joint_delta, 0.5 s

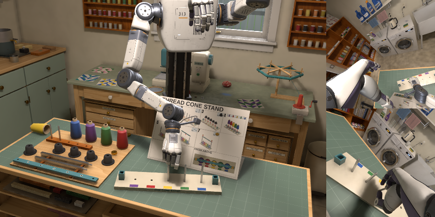R joints 28 18 -44 71 1 -57 53, 618 -162 76, 2 -2 -100, 98 -18 3, 9, tips 17 30 106, 18 64 108, 6 43 74, -10 41 67, -21 39 60. L joints 111 2 -77 78 71 -98 73, 554 -95 635, 0 0 -100, -100 0 0, 96, tips 15 12 123, 21 -106 124, 4 -106 125, -13 -107 122, -28 -104 102. Torso joints 926. Base. Camera 1739 -423 840, -90 16 -40, 17 99 2

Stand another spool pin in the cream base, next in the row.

R468561543656515362546499i500500500m500501499r500499500l500500500 L502497500494501499497500 T498 B500500500
